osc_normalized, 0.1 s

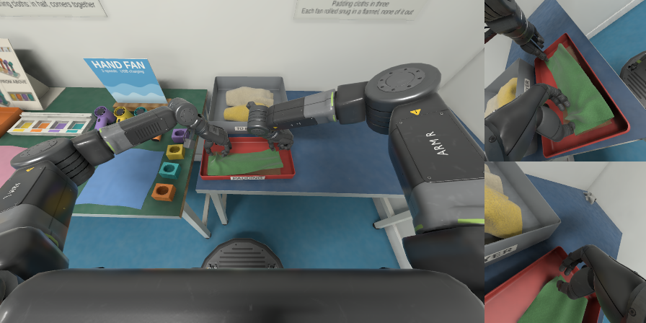R 511 -140 824, 0 0 -100, 37 -93 0, 17, tips 15 31 124, 23 63 126, 7 62 126, -10 40 66, -22 39 59. L 478 100 826, 0 14 -99, -13 98 14, 31, tips 15 -24 124, 24 -70 125, 6 -70 125, -10 -40 66, -21 -39 59. Base. Head 0 55. Camera 82 1 1378, 54 0 -84, 0 -100 0

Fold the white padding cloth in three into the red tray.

[0.000, 0.001, 0.021, 0.000, 0.000, 0.000, 0.66, 0.000, 0.000, 0.000, 0.000, 0.000, 0.000, 0.000, 0.000, 0.000, 0.000, 0.000, 0.000, 0.000, 0.000, 0.000, -0.005, -0.003, 0.003, 0.090, 0.000, 0.000, 0.35, 0.000, 0.000, 0.000, 0.000, 0.000, 0.000, 0.000, 0.000, 0.000, 0.000, 0.000, 0.000, 0.000, 0.000, 0.000, 0.000, 0.000, 0.000, 0.000, 0.000]
